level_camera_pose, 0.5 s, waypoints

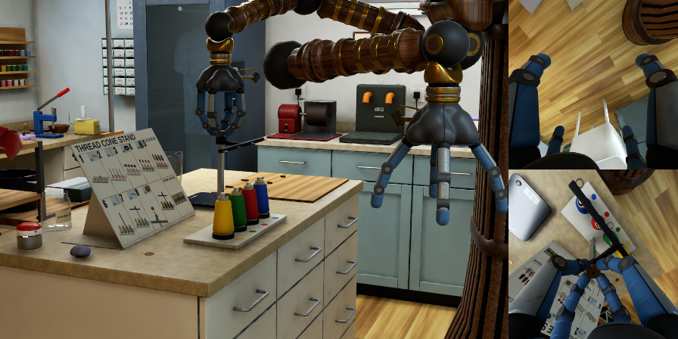R -93 230 1975, 0 100 0, -34 0 -94, 23, tips 0 -21 178, 21 0 178, 0 21 179, -21 0 178. L 335 278 1265, 0 100 0, 18 0 98, 195, tips 0 110 179, 110 0 179, 0 -110 179, -110 0 179. Base. Camera 1376, 0 17 99, 100 0 0
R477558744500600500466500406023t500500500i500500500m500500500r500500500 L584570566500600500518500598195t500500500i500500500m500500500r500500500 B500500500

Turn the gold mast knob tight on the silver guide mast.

R477558744500600500466500406032t500495499i505500500m500505500r495500500
